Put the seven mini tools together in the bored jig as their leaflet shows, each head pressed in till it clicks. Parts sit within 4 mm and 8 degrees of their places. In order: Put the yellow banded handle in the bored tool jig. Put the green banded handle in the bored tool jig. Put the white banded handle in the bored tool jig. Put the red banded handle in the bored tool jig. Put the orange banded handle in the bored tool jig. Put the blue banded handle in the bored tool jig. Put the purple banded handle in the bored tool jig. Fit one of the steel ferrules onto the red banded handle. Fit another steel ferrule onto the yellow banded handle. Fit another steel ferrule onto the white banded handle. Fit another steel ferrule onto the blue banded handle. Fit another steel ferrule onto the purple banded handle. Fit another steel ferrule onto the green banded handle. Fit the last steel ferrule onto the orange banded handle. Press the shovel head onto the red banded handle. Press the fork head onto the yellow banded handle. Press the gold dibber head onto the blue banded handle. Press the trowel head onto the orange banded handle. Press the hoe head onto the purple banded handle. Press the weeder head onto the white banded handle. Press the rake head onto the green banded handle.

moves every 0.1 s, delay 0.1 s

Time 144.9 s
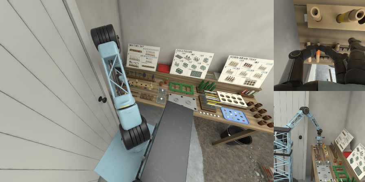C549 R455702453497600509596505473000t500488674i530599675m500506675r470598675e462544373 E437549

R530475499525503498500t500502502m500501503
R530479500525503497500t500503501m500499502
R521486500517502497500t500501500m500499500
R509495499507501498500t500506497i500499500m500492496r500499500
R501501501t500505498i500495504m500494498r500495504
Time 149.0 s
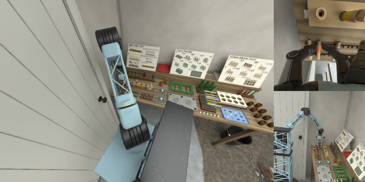C549 R453704452498600493596500473017t500479676i530624657m500519678r470620661e464550380 E437549

R500518500500501500500r500503497
R500516500r500503497
R500512500t500501500r500506495
R500507500t500505500m500497500
R500504499t500506500m500496500
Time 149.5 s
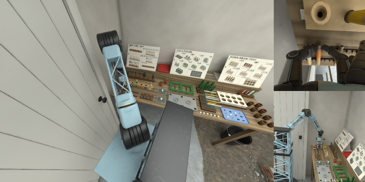C549 R453712452498600493596500472017t500479676i530624657m500519678r470618663e463555383 E437549

Rt500506500m500495500r500503497
R500501500t500501500m500499500
Rt500504498i500499501m500494498r500499500
Rt500508496i500493506m500488495r500498502
Rt500511495m500484493r500495504
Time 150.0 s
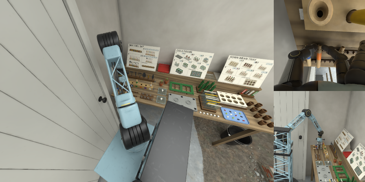C549 R453713452498600493596500472010t500483676i530624657m500516678r470621660e463555384 E437549

Rt500510496i500492506r500493505
Rt500510496i500492506m500484494r500492506
Ri500492506r500492506
Ri500492505r500492505
R500496500i500492505r500495503
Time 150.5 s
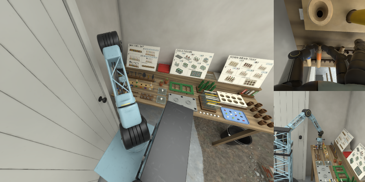C549 R453713453498600493596500472007t500484675i530613667m500515678r470612668e463555384 E437549

R500491500i500492505
R501483499503500500500i500492505r500496502
R503477499508500501500i500493504r500495503
R509471498515500501500t500507498m500490496r500495503
R518467498521501501500i500497501m500498499r500496502
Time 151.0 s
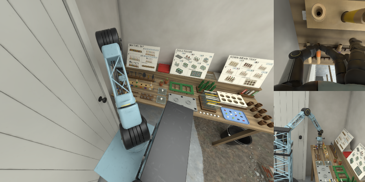C549 R453706452497600499596502472000t500488674i530601674m500507675r470603673e464549379 E437549

R524468498525502501500t500497502i500525482m500505503r500523483
R529472499526503500500t500501502m500501503
R531477499526503498500t500502501
R532481500525503496500t500504500i500508494m500496500r500507494
R529485499523502496500t500503499m500496498r500501499
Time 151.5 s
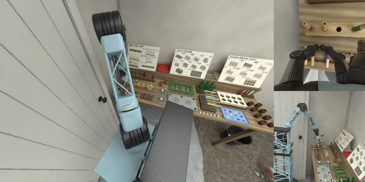C549 R466691453498591541595515473000t500488676i530622659m500510678r470623659e472531362 E437549

R517492500514501497500t500507497i500496504m500489495r500495504
Rt500503499i500493506m500495498r500493506
Ri500492506r500492506
Ri500495504r500493506
Ri500494504r500493505
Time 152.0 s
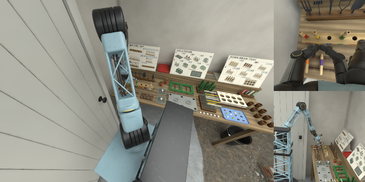C549 R474687453502580560595517475000t500489676i530618662m500509678r470618662e475528359 E437549

Ri500494504
hold
Rt500502499i500497502r500499501
hold
hold
Rt500501499i500501500m500497499
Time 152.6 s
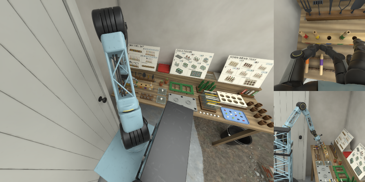C549 R474687453502580560595516475000t500489676i530611668m500509678r470611668e474528359 E437549

Rt500497499i500505496m500502499r500505496
Rt500490500i500511492m500509500r500511491
Rt500488500i500512490m500512500r500513490
hold
Rt500495500i500504496m500505500
hold
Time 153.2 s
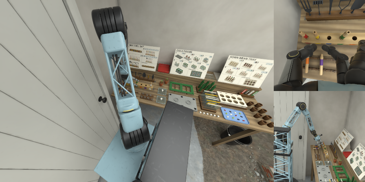C549 R474687453502580560595516475017t500479676i530622659m500519678r470624658e474528359 E437549

hold
R498500500499500500500
R493502499497500500500t500503499i500499501m500495499r500499501
R487505499492499500500t500500501i500501500m500500501r500500499
R478508499485499500500t500501500m500498500
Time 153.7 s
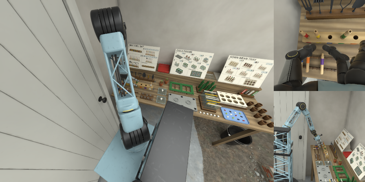C549 R472687453502582557595516474018t500478675i530624657m500519677r470624657e473529359 E437549

R473510500479499501500t500506498i500496504m500492497r500498501
R472512500476498501500t500501500i500499500m500500501r500503497
R475514500475498501500m500502501r500503497e487521521
R478516501475498501500i500502498r500503497e496525529
R480520501476498501500i500503497e499531535
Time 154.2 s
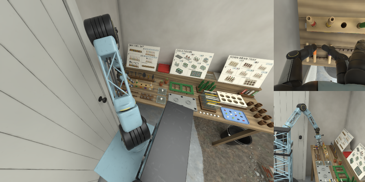C549 R458694452499598521596506472015t500480675i530620661m500518678r470619662e463535364 E437549

R484522501479498501500i500503497r500503497e499533534
R491518501486498501500i500505496
R497512500493499501500
R499506499497500501500i500505496
Ri500504496r500506495
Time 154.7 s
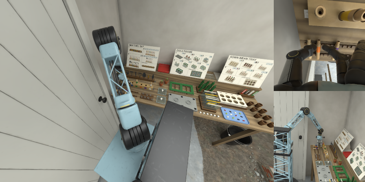C549 R453703452498600494597500474016t500479676i530622659m500519678r470616665e461549378 E437549

R500501501i500502498
hold
Rr500505496
Rr500505496
R500502500r500505496
